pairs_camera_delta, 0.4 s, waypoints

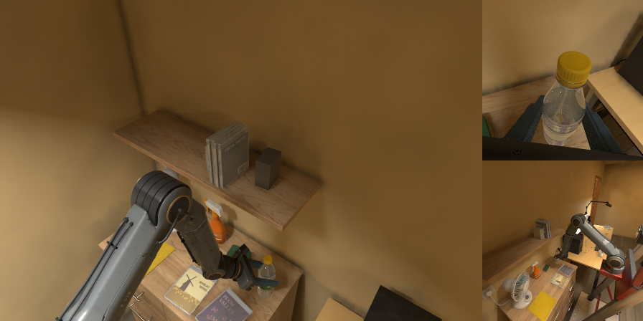R 108 431 1177, 73 34 59, 33 58 -75, 63. Camera 1164, -1 -79 -61

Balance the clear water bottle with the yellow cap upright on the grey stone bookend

position x=+0 y=+0 z=+0 grip=-12
